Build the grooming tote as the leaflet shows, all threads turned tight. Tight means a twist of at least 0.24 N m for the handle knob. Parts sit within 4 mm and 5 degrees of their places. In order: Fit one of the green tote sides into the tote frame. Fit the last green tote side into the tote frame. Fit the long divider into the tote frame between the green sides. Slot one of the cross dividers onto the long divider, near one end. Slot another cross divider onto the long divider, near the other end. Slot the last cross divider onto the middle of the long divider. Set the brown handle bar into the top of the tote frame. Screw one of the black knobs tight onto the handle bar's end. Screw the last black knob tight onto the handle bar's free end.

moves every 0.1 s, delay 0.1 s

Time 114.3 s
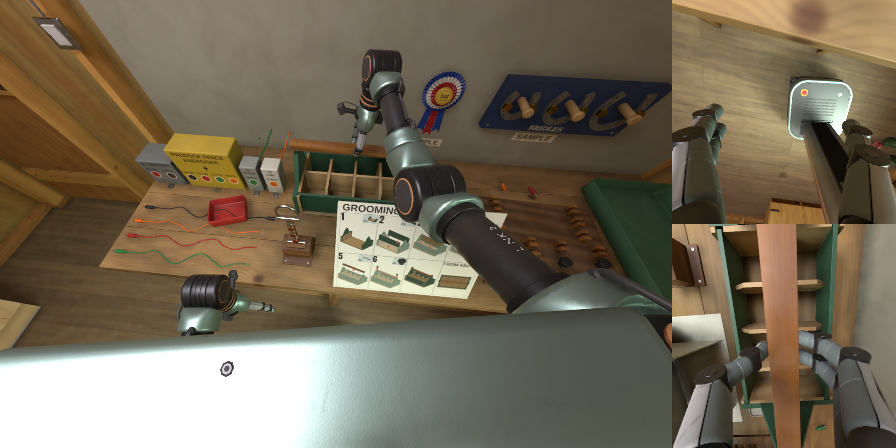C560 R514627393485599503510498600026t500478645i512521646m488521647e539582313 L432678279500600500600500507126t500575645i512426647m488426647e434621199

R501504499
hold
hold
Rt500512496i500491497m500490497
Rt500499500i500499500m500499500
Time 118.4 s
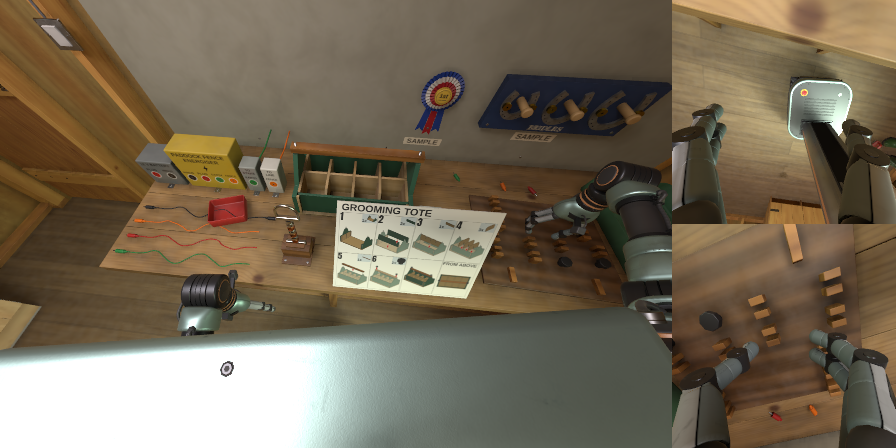C560 R662658332500600499407500538056t500463645i512536647m488536647e626587262 L432678279500600500600500507126t500575645i512426647m488426647e433621200

R527510474501495500500
R518506482501496500500
R509502490
hold
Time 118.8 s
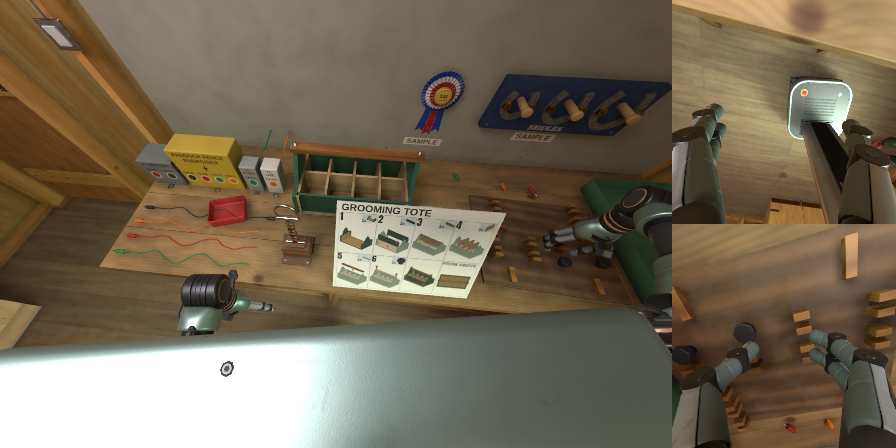C560 R673662323500600500405500531056t500463645i512536647m488536647e628584260 L432678279500600500600500507126t500575645i512426647m488426647e433621200

R499499499
hold
B500499500
B499492500
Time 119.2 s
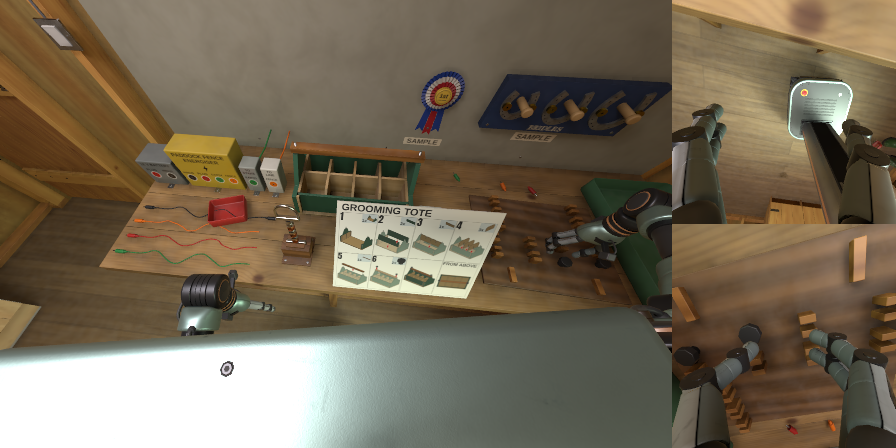C560 R673662323500600500405500531056t500463645i512536647m488536647e628585260 L432678279500600500600500507126t500575645i512426647m488426647e433621200

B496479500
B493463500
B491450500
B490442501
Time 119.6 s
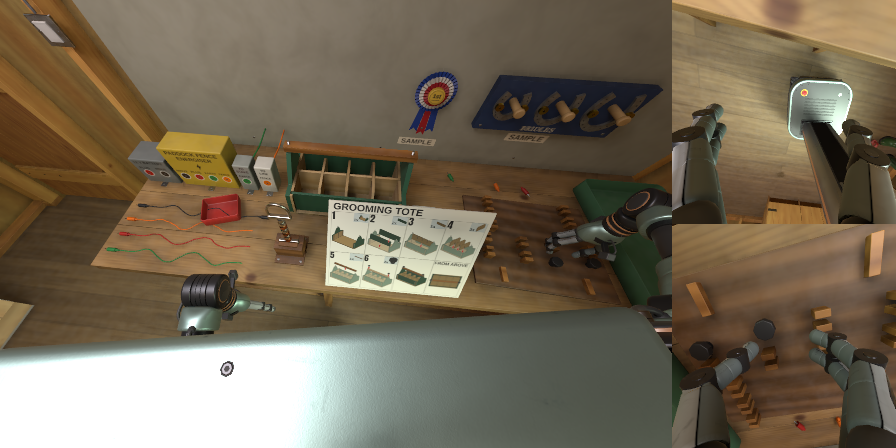C560 R674662323500600500405500531056t500463645i512536647m488536647e626585260 L433678279500600500600500507126t500575645i512426647m488426647e431621200

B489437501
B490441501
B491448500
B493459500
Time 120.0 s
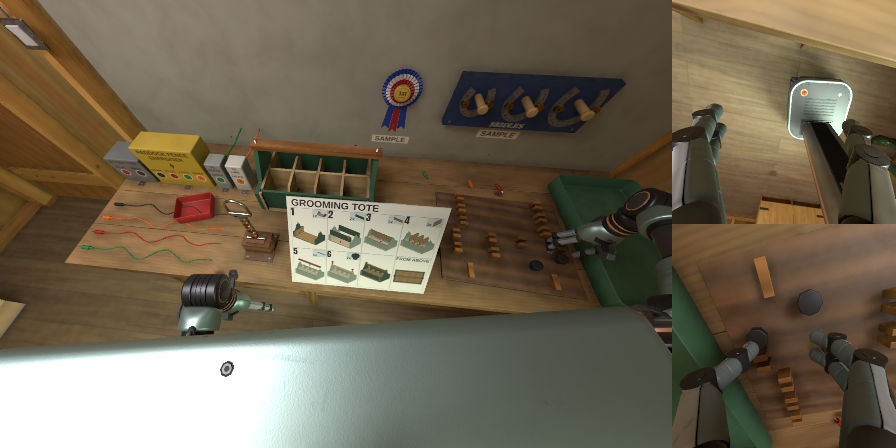C560 R672663323499600500405499531056t500463645i512536647m488536647e626585260 L431678279499600500600501507126t500575645i512426647m488426647e431621200

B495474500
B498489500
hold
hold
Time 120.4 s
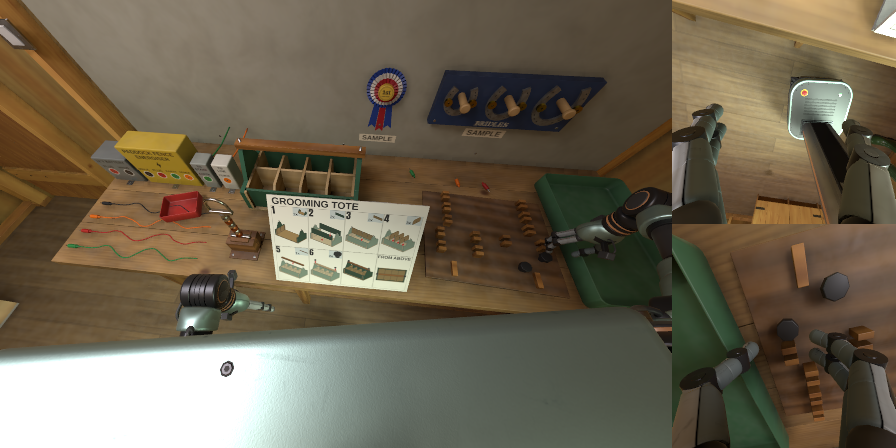C560 R672662323500600500405500531056t500463645i512536647m488536647e627584260 L431678279500600500600500507126t500575645i512426647m488426647e431621200

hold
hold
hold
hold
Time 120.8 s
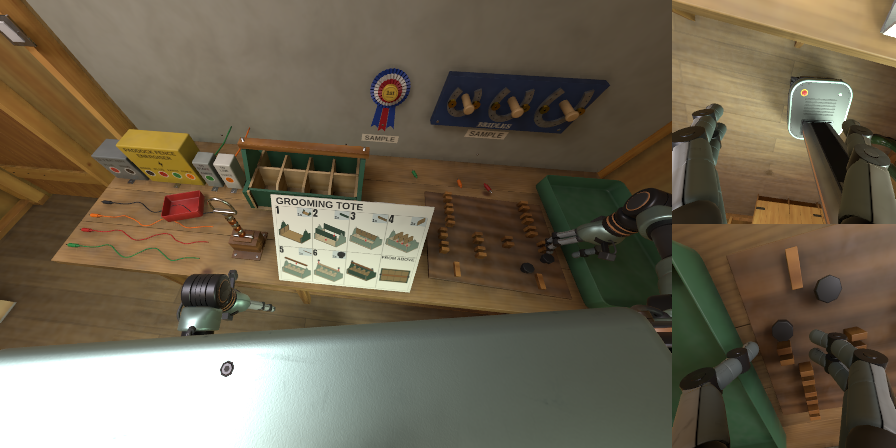C560 R673663323500600500405500531056t500463645i512536647m488536647e628585260 L432678279500600500600500507126t500575645i512426647m488426647e433621200

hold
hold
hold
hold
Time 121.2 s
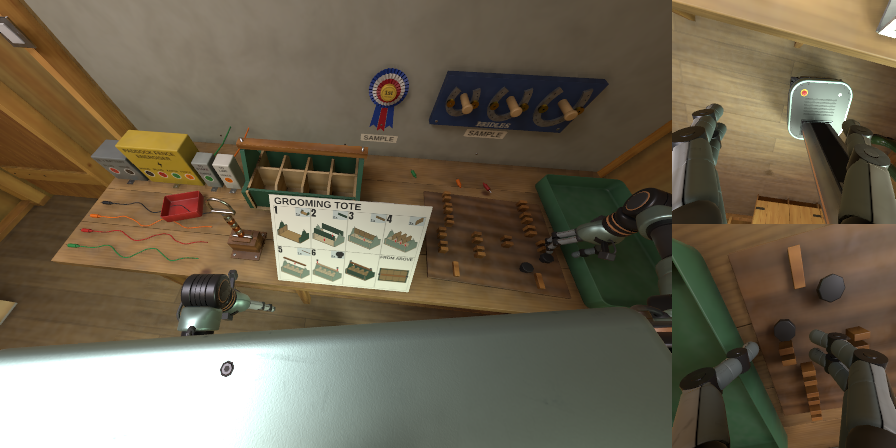C560 R673662323500600500405500531056t500463645i512536647m488536647e628585260 L432678279500600500600500507126t500575645i512426647m488426647e433621200

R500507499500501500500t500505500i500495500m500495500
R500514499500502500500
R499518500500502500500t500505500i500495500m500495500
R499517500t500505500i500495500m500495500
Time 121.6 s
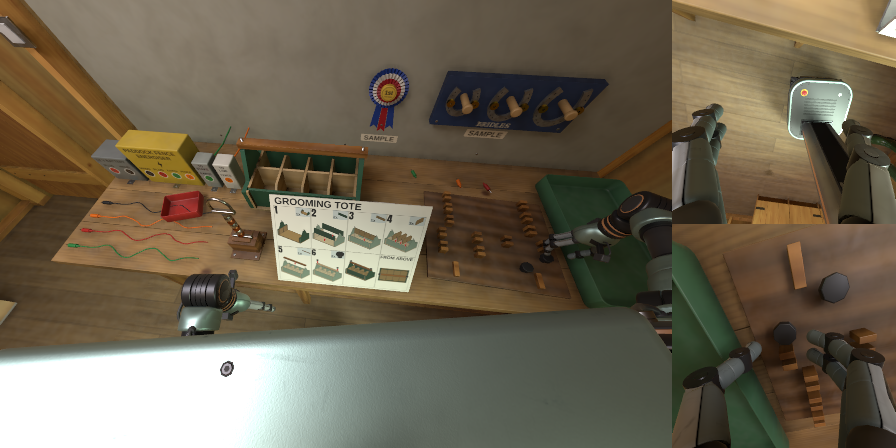C560 R673667323500600500406500533047t500467646i512532647m488532647e625587263 L432678279500600500600500507126t500575645i512426647m488426647e433621200

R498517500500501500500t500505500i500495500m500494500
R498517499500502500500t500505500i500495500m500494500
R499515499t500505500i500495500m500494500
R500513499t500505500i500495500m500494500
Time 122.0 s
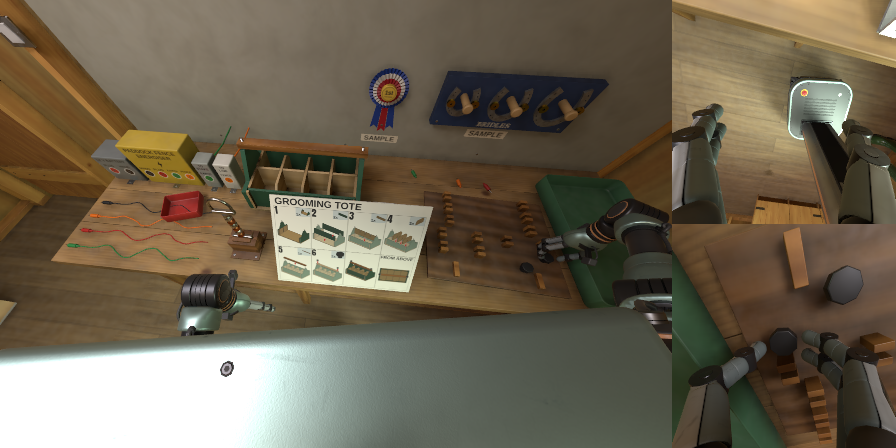C560 R673675323499600500406499535036t500473646i512526647m488526647e622591268 L432678279500600500600500507126t500575645i512426647m488426647e433621200

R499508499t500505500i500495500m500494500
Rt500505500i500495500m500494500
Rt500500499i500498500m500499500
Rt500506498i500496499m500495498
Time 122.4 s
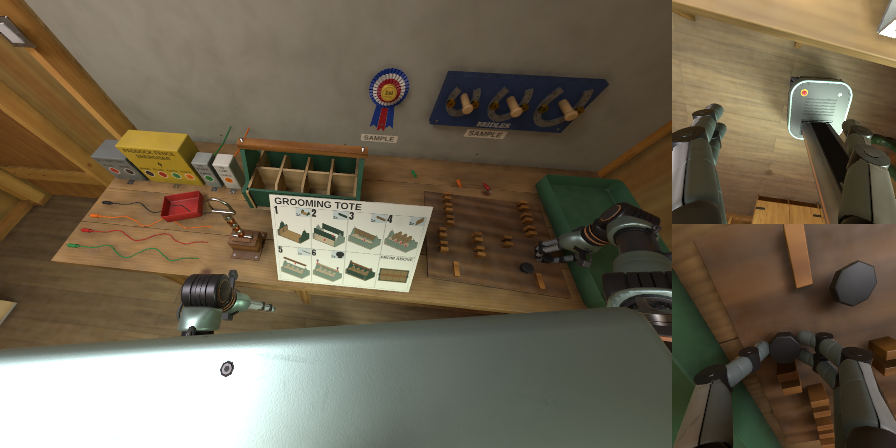C560 R673677323499600500406500535030t500475646i512522647m488522647e621591269 L432678279500600500600500507126t500575645i512426647m488426647e433621200

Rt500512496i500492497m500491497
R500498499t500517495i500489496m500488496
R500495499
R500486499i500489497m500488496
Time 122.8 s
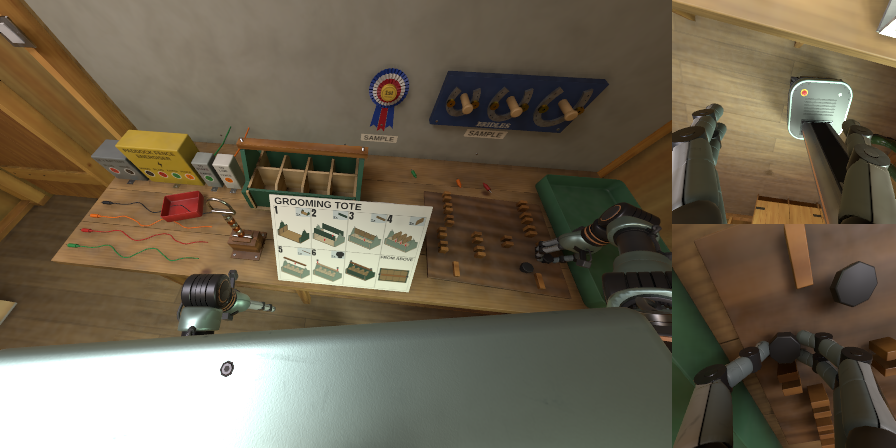C560 R673677323499600500406499535027t500477645i512522646m488521647e621591269 L432678279500600500600500507126t500575645i512426647m488426647e433621200

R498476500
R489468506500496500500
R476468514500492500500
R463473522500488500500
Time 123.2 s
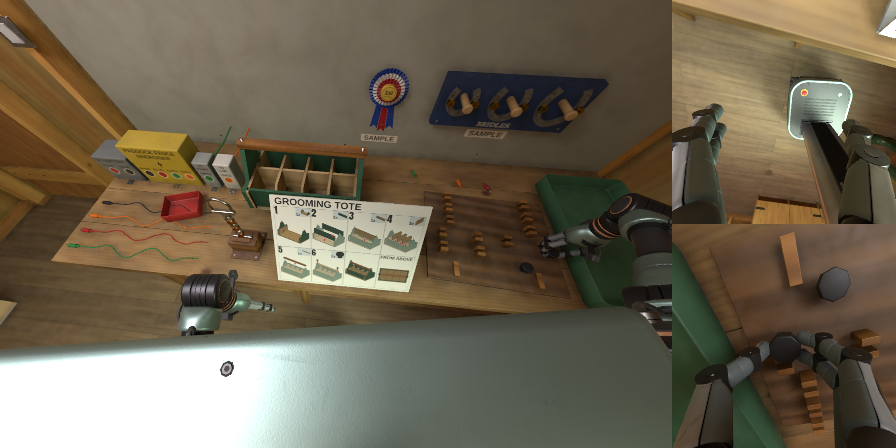C560 R667664327500600500404500528026t500478645i512522646m488521647e625588262 L432678279500600500600500507126t500575645i512426647m488426647e433621200

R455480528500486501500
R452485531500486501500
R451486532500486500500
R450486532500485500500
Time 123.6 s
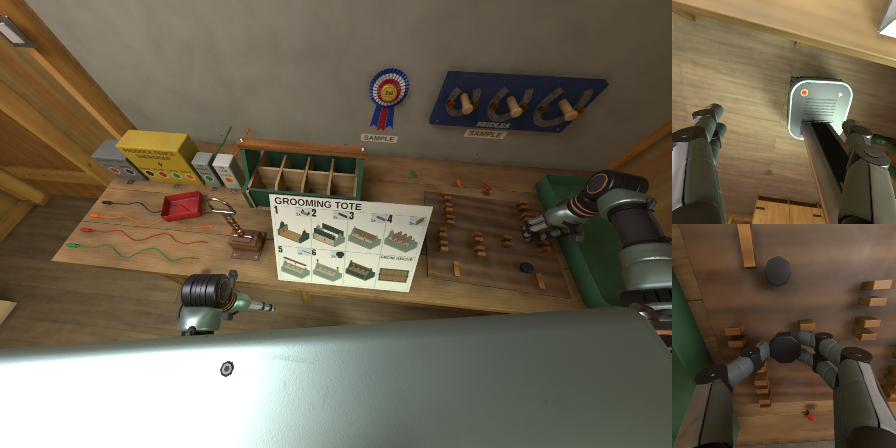C560 R647658340500600499400500507026t500478645i512522646m488521647e622592264 L432678279500600500600500507126t500575645i512426647m488426647e433621200

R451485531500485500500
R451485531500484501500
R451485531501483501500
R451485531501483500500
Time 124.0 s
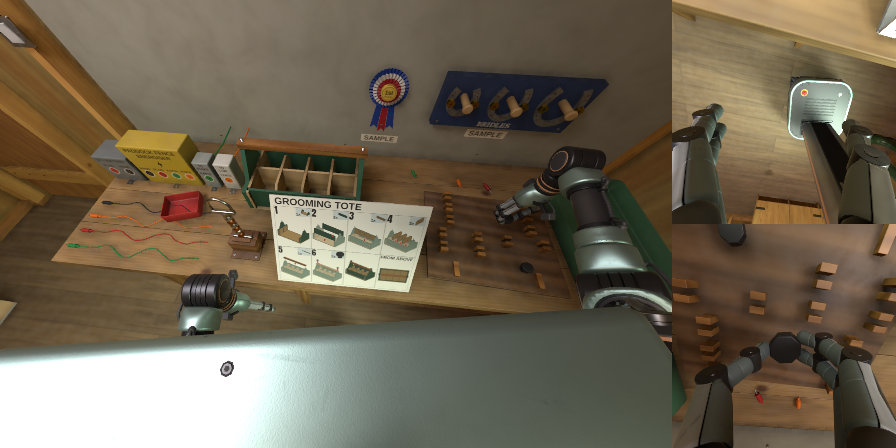C560 R629654351499600500401499487026t500478645i512522646m488521647e613599274 L432678279500600500600500507126t500575645i512426647m488426647e433621200

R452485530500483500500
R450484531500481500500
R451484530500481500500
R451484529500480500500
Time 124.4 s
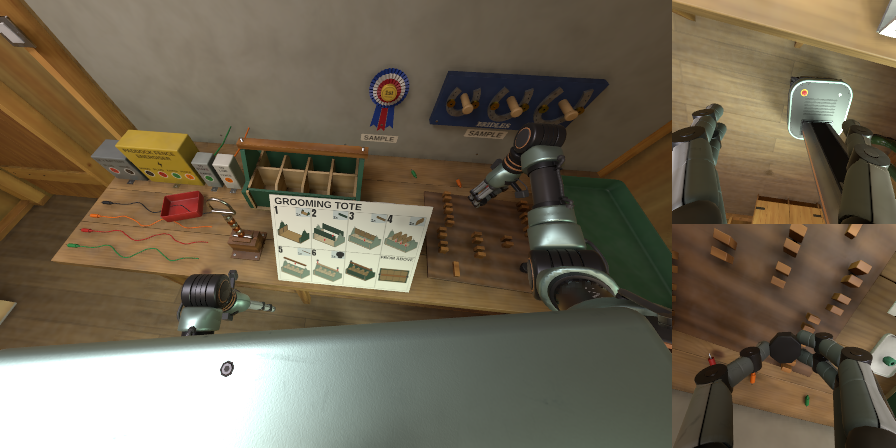C560 R610648364499600500408499462026t500478645i512522646m488521647e599603286 L432678279500600500600500507126t500575645i512426647m488426647e433621199

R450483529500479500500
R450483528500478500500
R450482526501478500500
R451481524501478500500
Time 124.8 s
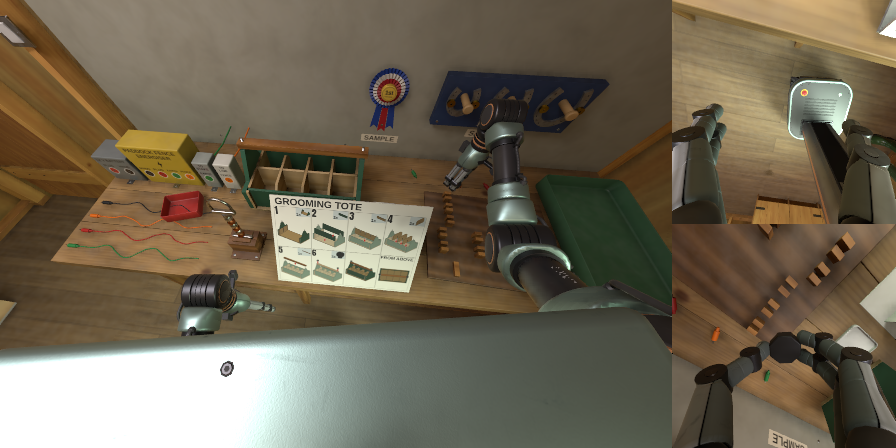C560 R587640377500600500426499433026t500478645i512522646m488521647e582601299 L432678279500600500600500507126t500575645i512426647m488426647e434621199

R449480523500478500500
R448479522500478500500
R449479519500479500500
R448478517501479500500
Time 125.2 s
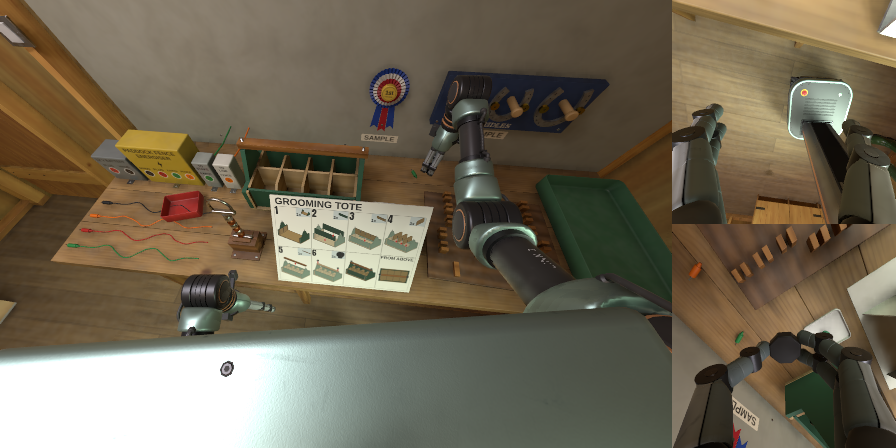C560 R568633385500600499447499415026t500478645i512522646m488521647e567595308 L432678279500600500600500507126t500575645i512426647m488426647e434621199

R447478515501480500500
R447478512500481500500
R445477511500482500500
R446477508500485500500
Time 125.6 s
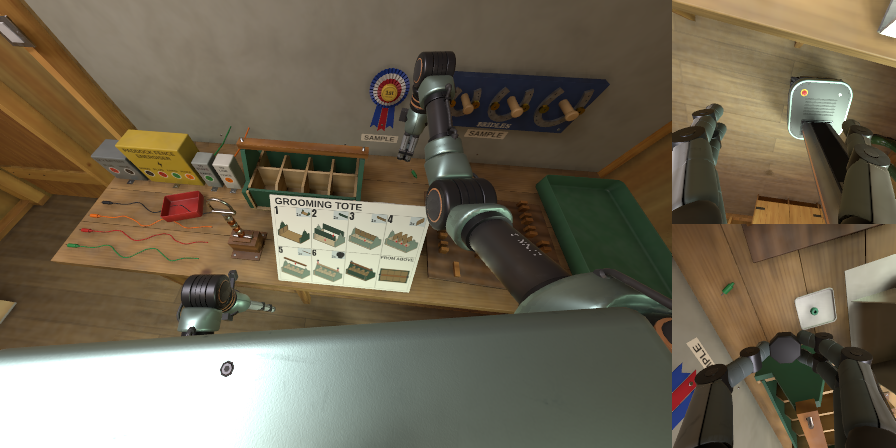C560 R544623391500600499475499403026t500478645i512522646m488521647e552586314 L432678279500600500600500507126t500575645i512426647m488426647e434621199

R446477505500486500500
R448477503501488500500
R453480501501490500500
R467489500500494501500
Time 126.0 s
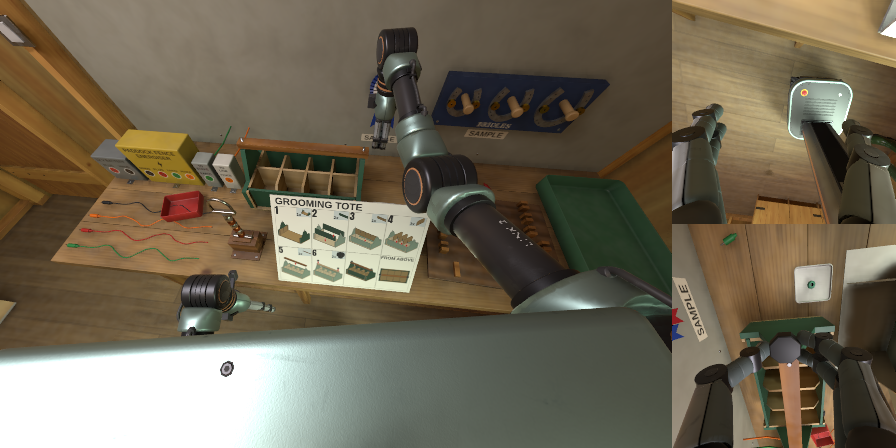C560 R523615392501600500492500400026t500478645i512522646m488521647e540576316 L432678279500600500600500507126t500575645i512426647m488426647e434621199

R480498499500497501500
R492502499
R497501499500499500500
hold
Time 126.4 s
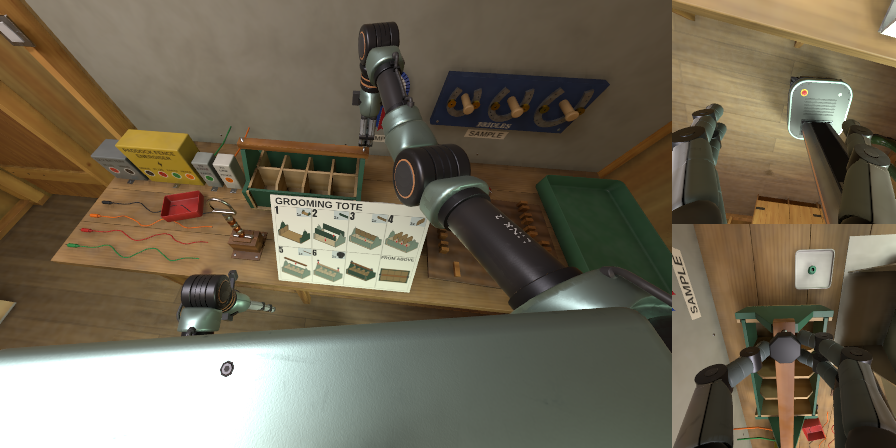C560 R519616392500600499493499400026t500478645i512522646m488521647e537573317 L432678279500600500600500507126t500575645i512426647m488426647e434621199

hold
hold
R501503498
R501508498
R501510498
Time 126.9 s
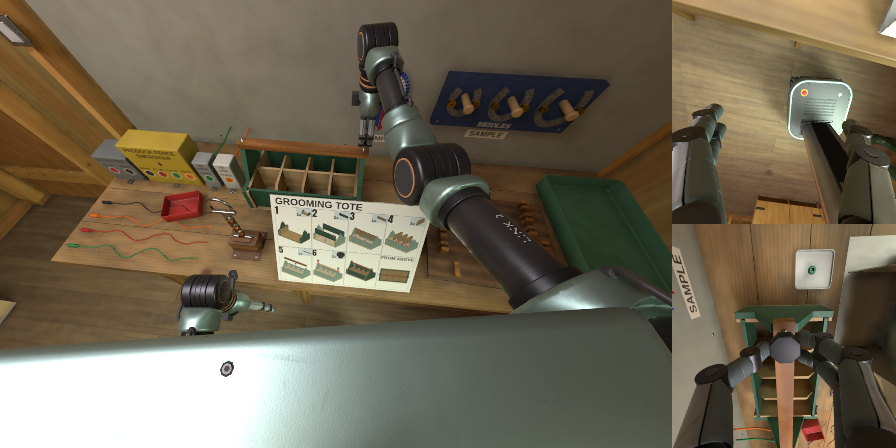C560 R519617392500600499494499400026t500478645i512522646m488521647e537574316 L432678279500600500600500507126t500575645i512426647m488426647e434621199

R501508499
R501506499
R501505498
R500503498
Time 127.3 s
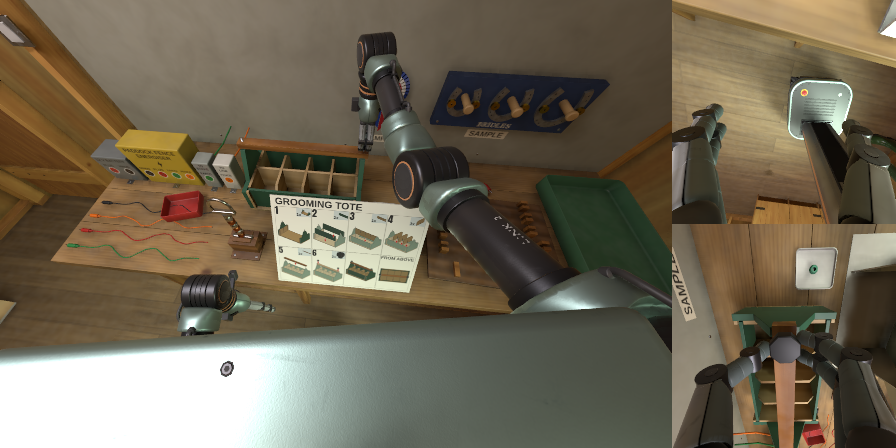C560 R519620392500600499494499400026t500478645i512522646m488521647e537575316 L432678279500600500600500507126t500575645i512426647m488426647e434621199

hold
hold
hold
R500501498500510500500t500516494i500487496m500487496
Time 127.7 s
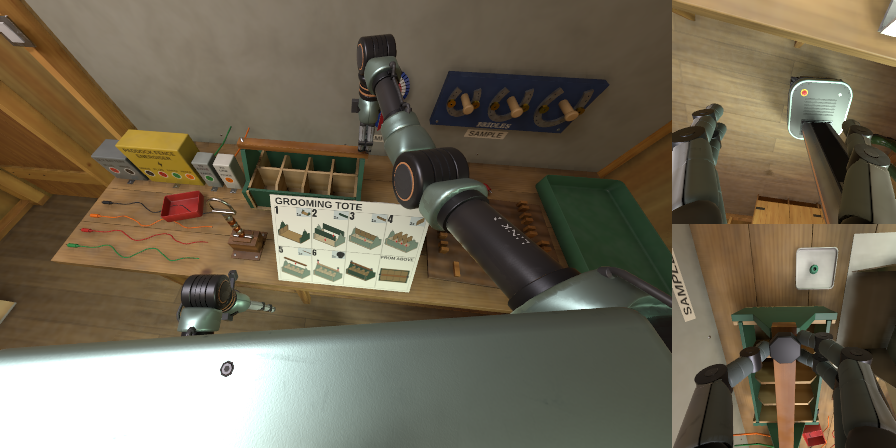C560 R519620393500600500494500400026t500478645i512522646m488521647e537575316 L432678279500600500600500507126t500575645i512426647m488426647e434621199

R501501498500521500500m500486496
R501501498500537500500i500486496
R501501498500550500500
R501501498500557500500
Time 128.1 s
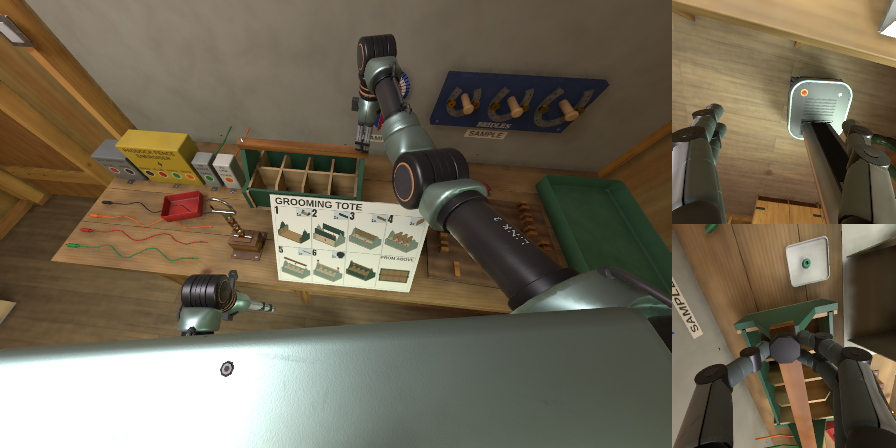C560 R519620393500600500450500414026t500477645i512521646m488521647e538575316 L432678279500600500600500507126t500575645i512426647m488426647e434621199

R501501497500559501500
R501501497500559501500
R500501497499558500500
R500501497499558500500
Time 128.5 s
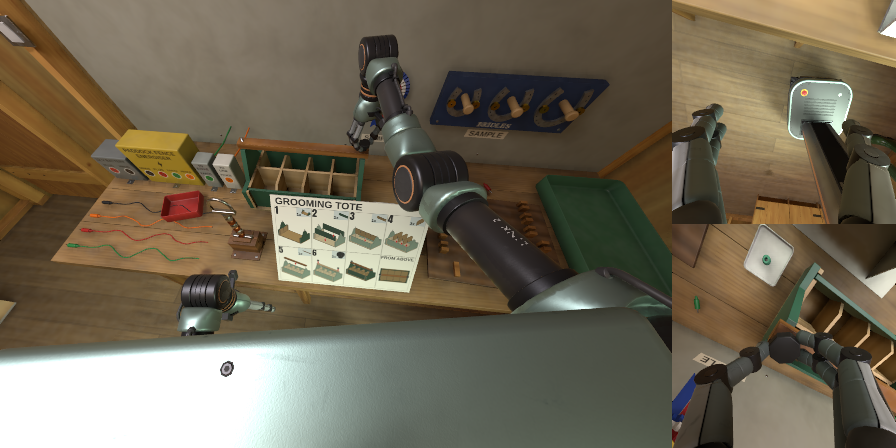C560 R519621392499600500405499468026t500477645i512521646m488521647e538576316 L432678279500600500600500507126t500575645i512426647m488426647e434621199

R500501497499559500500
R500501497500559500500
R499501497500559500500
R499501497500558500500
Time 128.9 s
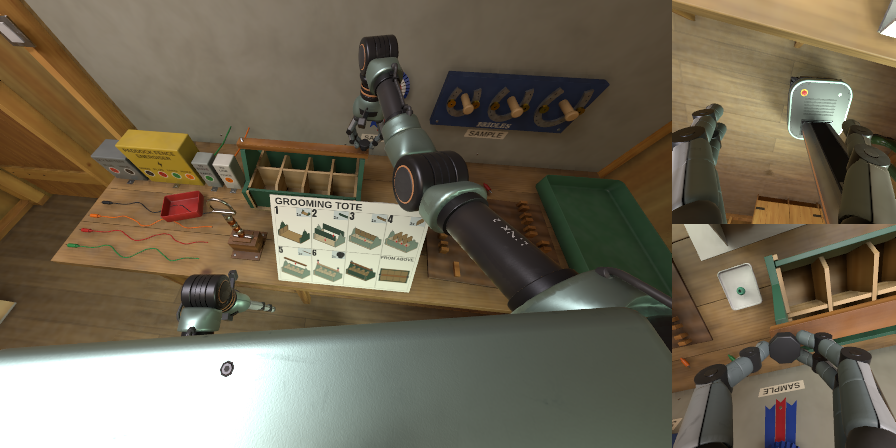C560 R519621392499600500418499557026t500477645i512521646m488520647e538577316 L432678279500600500600500507126t500575645i512426647m488426647e434621199

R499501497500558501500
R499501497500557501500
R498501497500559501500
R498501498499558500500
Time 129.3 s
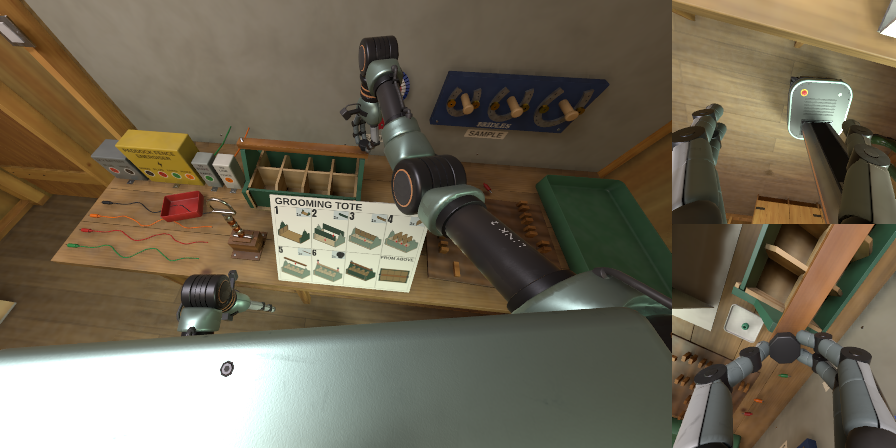C560 R519621392499600501475499597026t500477645i512521646m488521647e537578315 L432678279500600500600500507126t500575645i512426647m488426647e434621199

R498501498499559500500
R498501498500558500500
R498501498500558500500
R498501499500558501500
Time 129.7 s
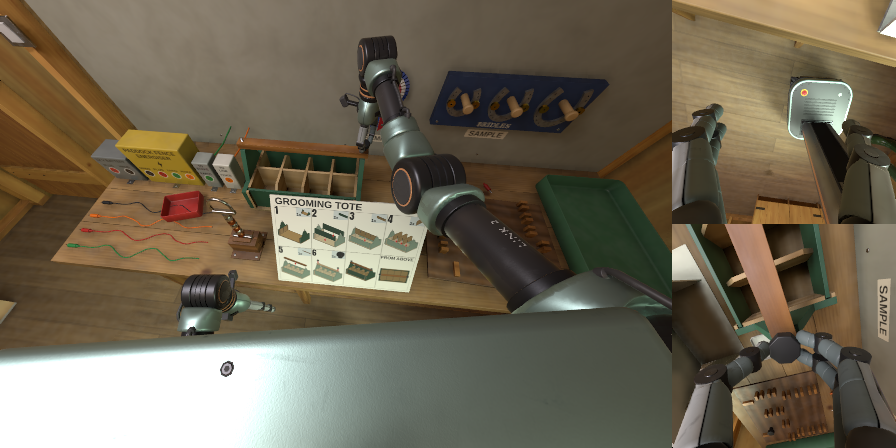C560 R519621392500600501562499578026t500477645i512521646m488521647e537577315 L432678279500600500600500507126t500575645i512426647m488426647e434621199

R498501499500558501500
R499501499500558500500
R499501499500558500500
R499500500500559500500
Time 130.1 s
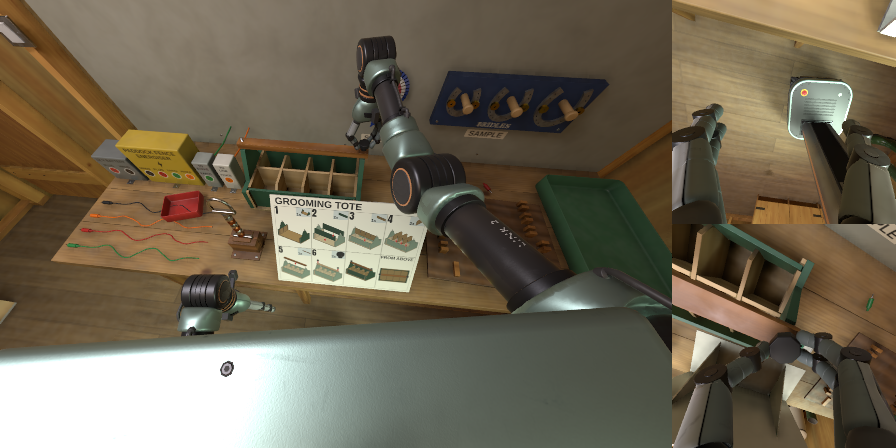C560 R519621392501600501600499507026t500477645i512521646m488521647e537577316 L432678279500600500600500507126t500575645i512426647m488426647e434621199

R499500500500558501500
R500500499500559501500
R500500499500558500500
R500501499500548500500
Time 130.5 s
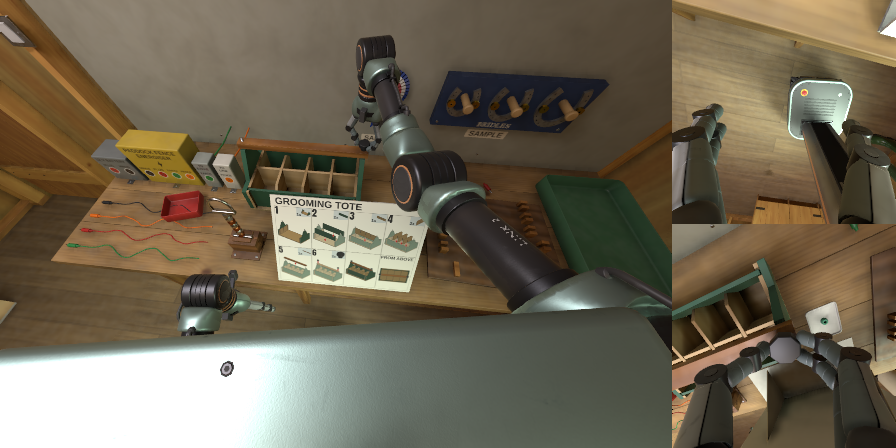C560 R519621392501600500580500440026t500477645i512521647m488521647e537576316 L432678279500600500600500507126t500575645i512426647m488426647e434621199

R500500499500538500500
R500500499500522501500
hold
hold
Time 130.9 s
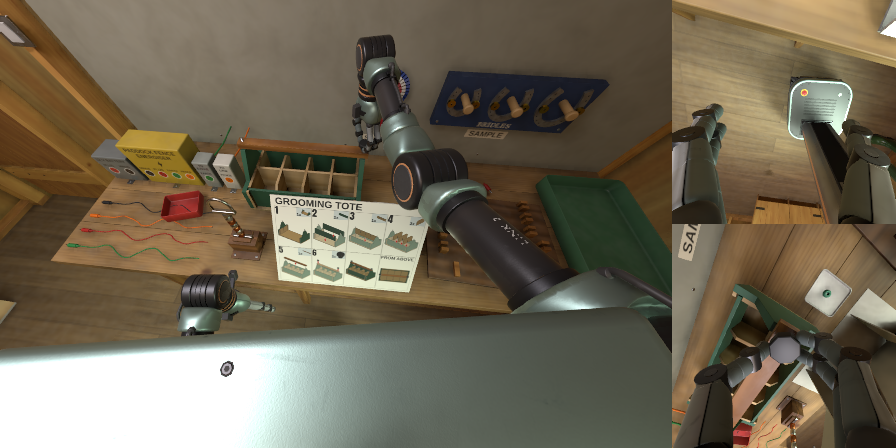C560 R519621392500600500546499411026t500477645i512521647m488521647e537575316 L432678279500600500600500507126t500575645i512426647m488426647e434621199

hold
R500500499500497500500t500508498i500493498m500493498
R500500499500493500500t500499500i500499500m500499500
R500500499500485500500t500498500i500501500m500502500
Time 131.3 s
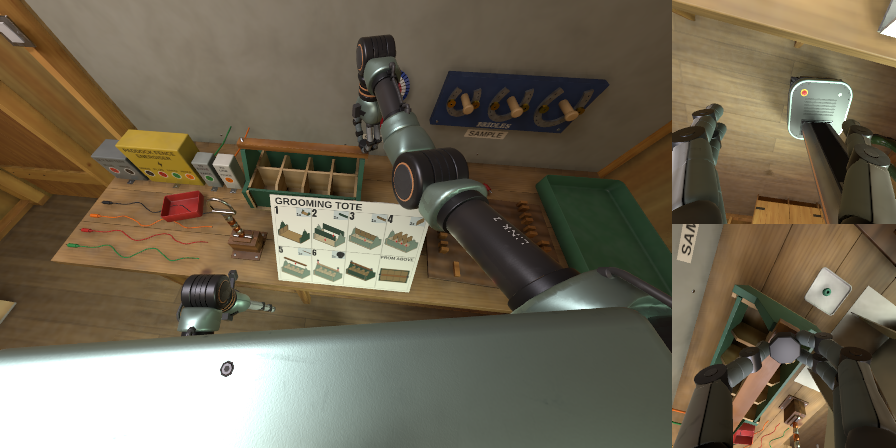C560 R519621392501600499551499414028t500476645i512522647m488521647e537575316 L432678279500600500600500507126t500575645i512426647m488426647e434621199

R500500498500474500500t500497500i500503500m500503500
R500500498501460500500t500497500i500504500m500504500
R500500499501449500500t500495500i500505500m500507500
R500499498500444500500t500497500m500505500
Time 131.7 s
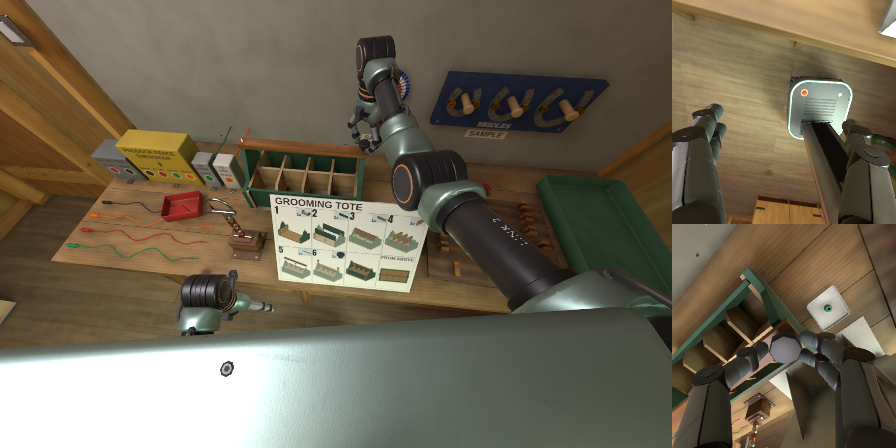C560 R519621392501600500590499457038t500472645i512527647m488527647e537576315 L432678279500600500600500507126t500575645i512426647m488426647e434621199

R500498498500443500500t500498500
R500498497500442500500
R501499497500443500500
R501499498500442500500
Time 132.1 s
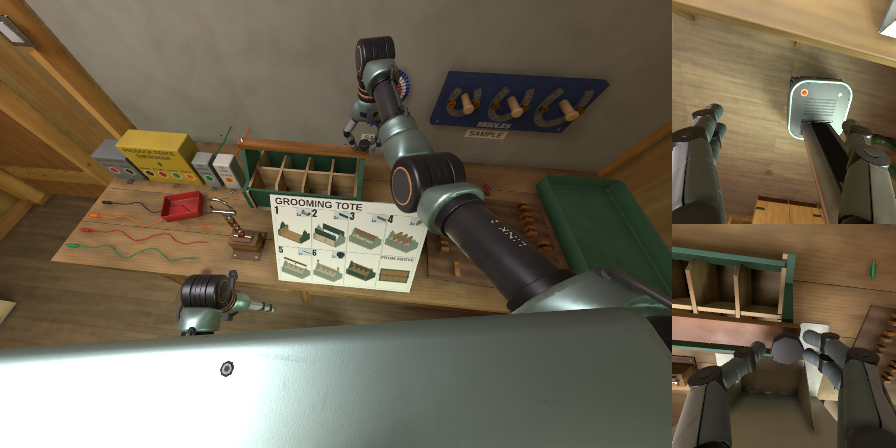C560 R518621392501600500596499527040t500471645i512529647m488529647e537577315 L432678279500600500600500507126t500575645i512426647m488426647e434621199

R501499498500442500500
R501499498500443500500
R501499498500443500500
R502499498500442501500
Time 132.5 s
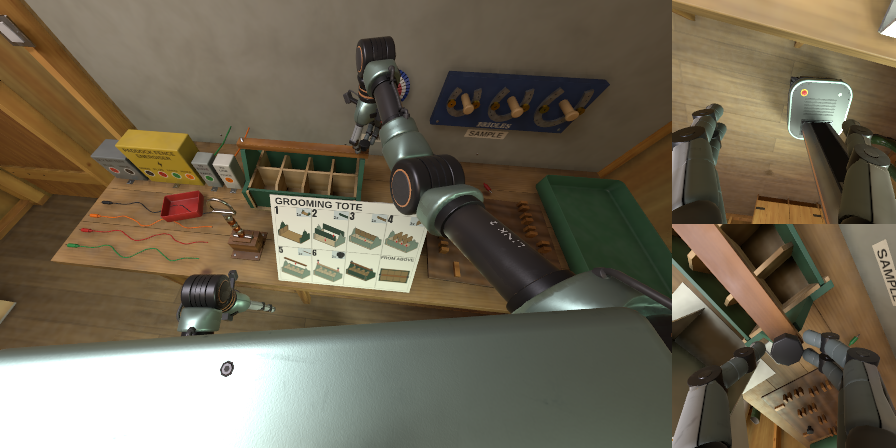C560 R518621392500600501547499589040t500471645i512529647m488529647e537578315 L432678279500600500600500507126t500575645i512426647m488426647e434621199

R502499498500443501500
R502499498500443500500
R501499499501442500500
R501499499500442500500
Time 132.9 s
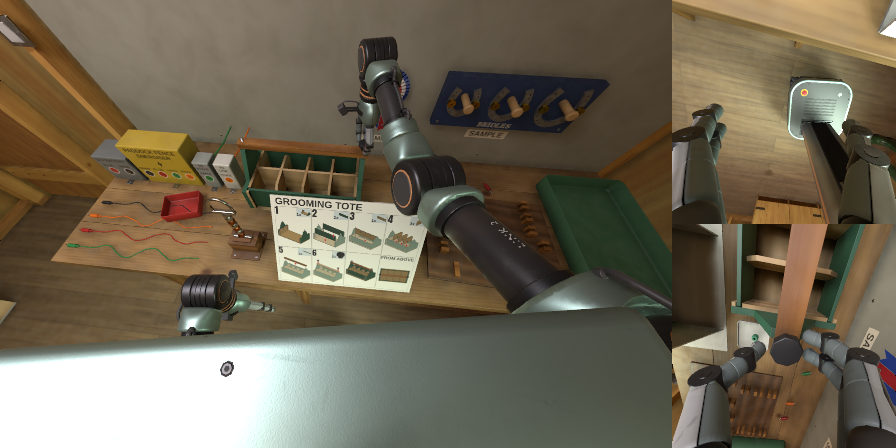C560 R519621391499600501458499591040t500471645i512529647m488529647e537578315 L432678279500600500600500507126t500575645i512426647m488426647e434621199

R501499499500443500500
R502498499500442500500
R502499499500442500500
R501499499500443500500
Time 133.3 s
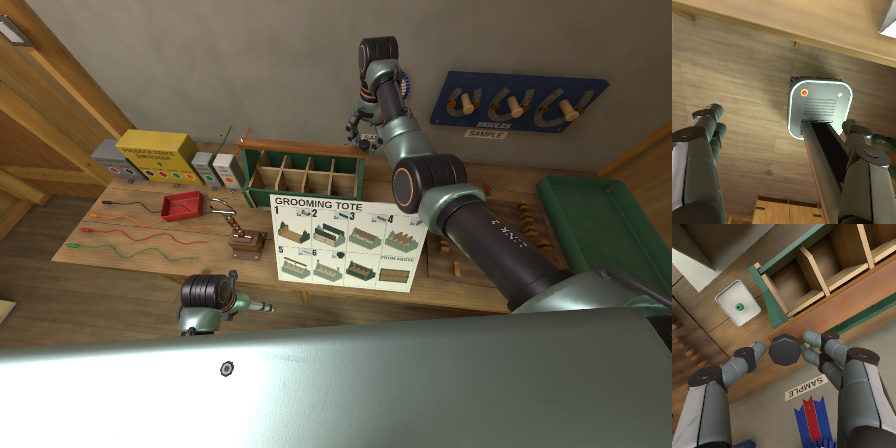C560 R519621392499600499409499541040t500471645i512529647m488529647e538577315 L432678279500600500600500507126t500575645i512426647m488426647e434621199

R500498499501442500500
R500498499501443500500
R500499499500442500500
R501499500500442500500
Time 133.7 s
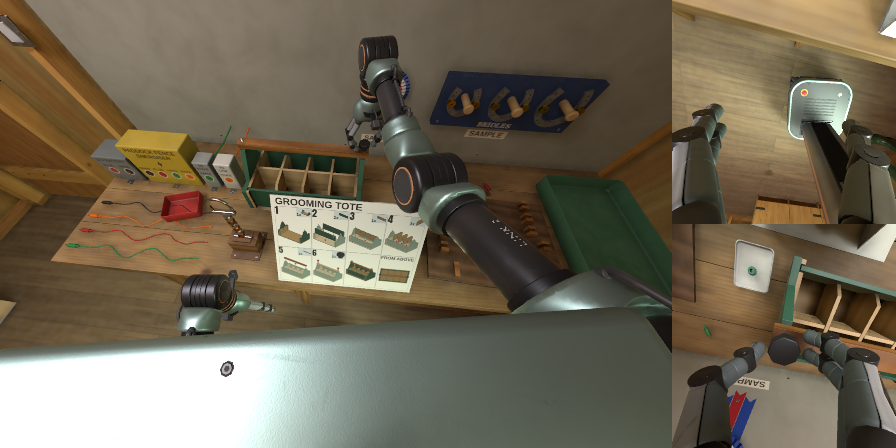C560 R519621392500600499412499453040t500471645i512529647m488529647e538576316 L432678279500600500600500507126t500575645i512426647m488426647e434621199

R501498500500443500500
R500499499500442500500
R500499499500445500500
R500499498500451500500
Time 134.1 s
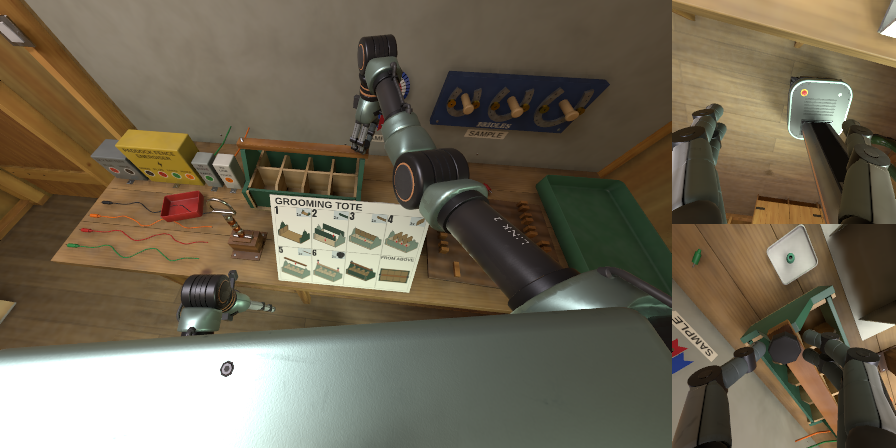C560 R519621392500600499472499404040t500471645i512529647m488529647e538575316 L432678279500600500600500507126t500575645i512426647m488426647e434621199

R500499498500461500500
R500499498500478500500
hold
R501499499501499500500
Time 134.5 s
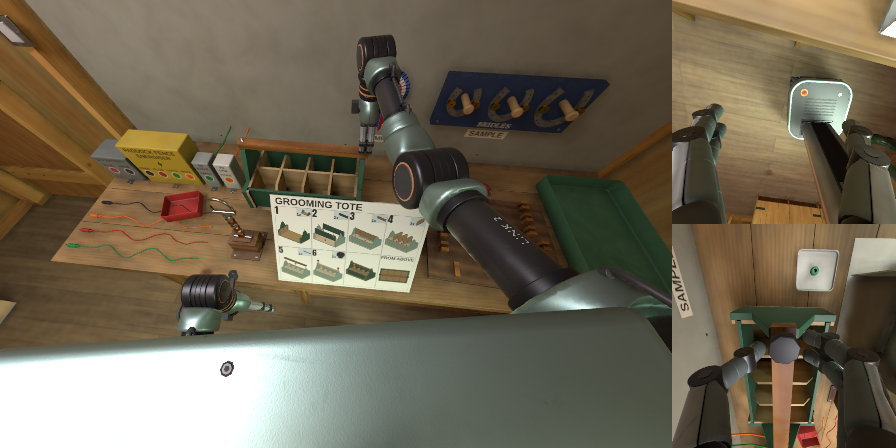C560 R519621392501600499499499400040t500471645i512529647m488529647e537575316 L432678279500600500600500507126t500575645i512426647m488426647e434621199

hold
R500499498500500500500
hold
hold
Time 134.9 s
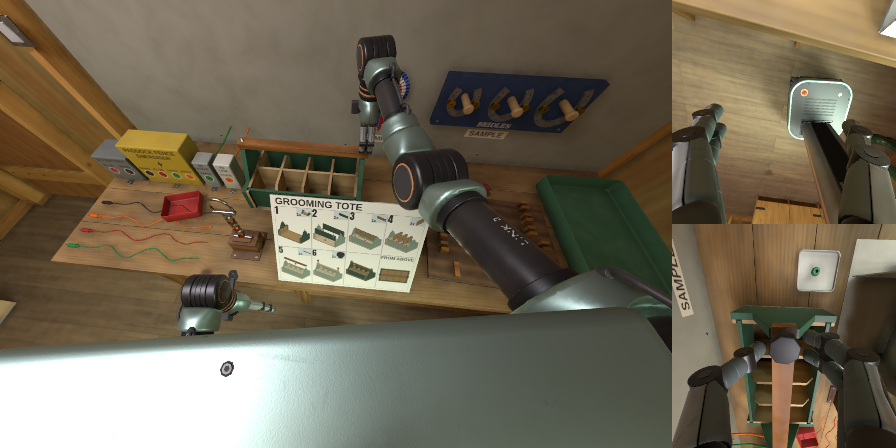C560 R519621392501600499499499400040t500471645i512529647m488529647e537575316 L432678279500600500600500507126t500575645i512426647m488426647e434621199

R501499499500502500500t500504500i500495500m500495500
R501499499500505500500t500505500i500494500m500494500
R501499499500506500500t500505500
R501499498500508500500t500505500i500494500m500494500
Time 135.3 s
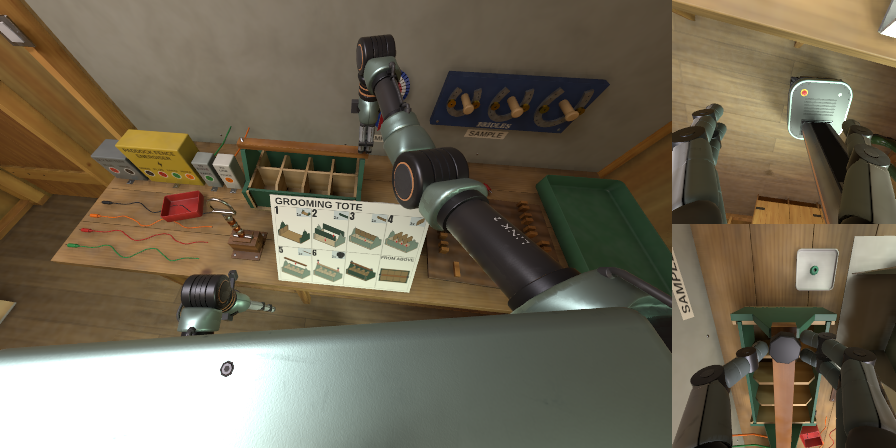C560 R519621392501600499493499400032t500475645i512524647m488524647e537574316 L432678279500600500600500507126t500575645i512426647m488426647e434621199

R501499498500515500500t500502500i500494500m500494500
R501499498500525500500t500499500i500499500m500494500
R502499498500539500500t500505499i500496499m500497499
R502499498501550500500t500512496i500492497m500493497
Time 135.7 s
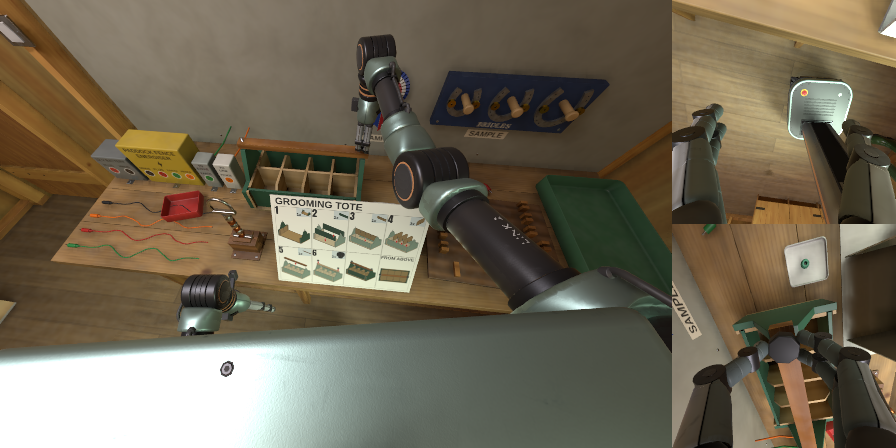C560 R519621392500600499451499413029t500475646i512522647m488521647e538575316 L432678279500600500600500507126t500575645i512426647m488426647e434621199

R502499498500557500500t500518494i500488496m500490496
R501499498500557500500t500514496i500491497m500491497
R501499497500557500500t500514496i500490497m500491497
R501499496500557500500m500490497
